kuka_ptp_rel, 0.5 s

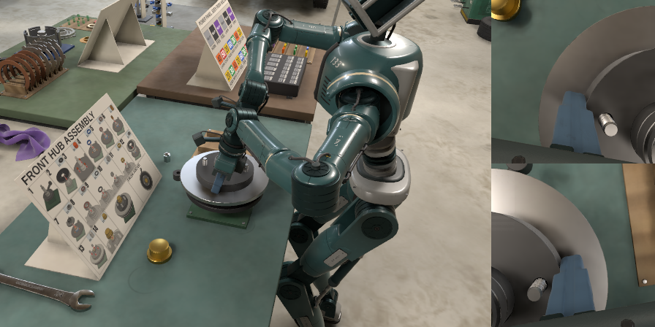R joints 100 -12 -105 90 -95 78 100, 376 138 125, 26 -3 -96, 5 -100 5, 0. L joints 80 81 -87 135 -110 81 59, 365 314 127, 26 6 -96, 7 -100 -4, 0. Torso joints 406. Base. Camera 126 1195 845, 15 -81 -57, -97 -23 6

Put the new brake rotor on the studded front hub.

R: PTP_REL {A1 -0.75, A2 0.14, A3 -0.81, A4 -0.23, A5 -0.55, A6 -0.62, A7 -0.19}
R: GRIP(0.2)
L: PTP_REL {A1 -1.07, A2 0.22, A3 -0.55, A4 -0.78, A5 -0.97, A6 -1.28, A7 -0.63}
L: GRIP(1.3)
SET_torso({t1 -1.2})
